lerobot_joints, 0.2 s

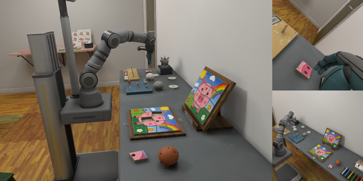R joints -10 29 28 76 16 54 -53, 466 330 86, -2 0 -100, 21 98 -1, 52, tips 13 7 105, 20 71 106, 6 71 105. Torso joints 349. Base. Camera 258 -1199 420, 6 94 -33, 100 -8 -5
{"j1.pos": -9.7, "j2.pos": 29.0, "j3.pos": 27.9, "j4.pos": 75.7, "j5.pos": 16.5, "j6.pos": 53.5, "j7.pos": -53.1, "grip.pos": 64, "thumb_x.pos": 12.7, "thumb_y.pos": 6.7, "thumb_z.pos": 104.6, "index_x.pos": 19.7, "index_y.pos": 71.4, "index_z.pos": 105.5, "middle_x.pos": 5.9, "middle_y.pos": 71.1, "middle_z.pos": 105.5, "t1.pos": 348.7, "forward.pos": 0.0, "left.pos": 0.0, "turn_left.pos": 0.0}

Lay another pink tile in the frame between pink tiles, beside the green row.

{"j1.pos": -17.2, "j2.pos": 39.4, "j3.pos": 27.8, "j4.pos": 65.4, "j5.pos": 12.2, "j6.pos": 53.9, "j7.pos": -53.1, "grip.pos": 64, "thumb_x.pos": 12.6, "thumb_y.pos": 7.0, "thumb_z.pos": 104.6, "index_x.pos": 19.7, "index_y.pos": 71.6, "index_z.pos": 105.5, "middle_x.pos": 5.9, "middle_y.pos": 71.3, "middle_z.pos": 105.5, "t1.pos": 348.7, "forward.pos": -0.1, "left.pos": 0.1, "turn_left.pos": 0.0}
